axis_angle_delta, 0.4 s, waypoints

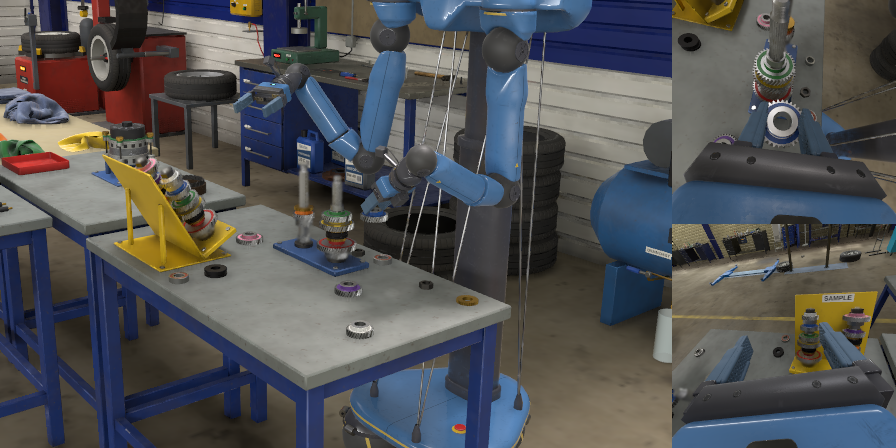R 460 -356 393, 91 28 -31, 30 -95 0, 94. L 356 55 192, 1 -74 -68, -100 -1 0, 44. Base. Camera 1770 1694 815, -59 -75 -30, -79 62 1

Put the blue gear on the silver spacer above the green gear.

right position: 0.0 0.0 0.0
left position: 2.0 -8.2 11.1; rotation: -0.10 -0.02 1.00 5.8; gripper: 3.4
base: 0.0 0.0 0.0
